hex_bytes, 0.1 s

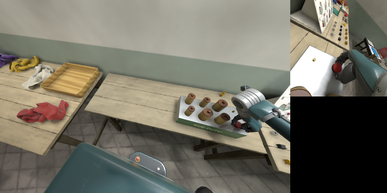R 502 522 175, -1 100 1, 89 1 -46, 27, tips 9 28 123, 25 70 125, 6 69 124, -10 41 59, -21 40 54. Base. Camera 619, 0 82 57, 100 0 0

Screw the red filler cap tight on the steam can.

7FC8017FE802801850E448008008007FA7F17FA800800800800800800800800800800800800
